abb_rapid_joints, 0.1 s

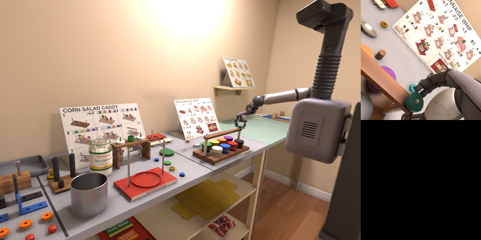R joints 140 70 31 111 -108 -49 52, 510 -292 1002, -2 0 -100, 99 -11 -2, 38, tips 13 14 104, 20 64 105, 5 64 105, -8 34 55. Torso joints 811. Base. Camera -135 873 1317, 70 -68 -23, -68 -73 6
MoveAbsJ [139.9,69.9,31.0,111.0,-107.7,-48.6,51.6], vmax, fine, tool0;
g_MoveTo 37.8;
Set_thumb [12.7,14.0,104.5];
Set_index [20.0,64.4,105.3];
Set_middle [5.2,64.4,104.8];
Set_ring [-8.5,34.0,55.0];
Set_torso [811.5];
Set_base [0.0,0.0,0.0];

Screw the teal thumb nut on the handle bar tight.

MoveAbsJ [137.4,73.6,33.8,103.1,-80.0,-40.8,-0.2], vmax, fine, tool0;
g_MoveTo 38.1;
Set_thumb [12.9,14.2,104.5];
Set_index [19.9,65.0,105.3];
Set_middle [5.2,64.5,104.8];
Set_base [0.1,0.2,0.0];
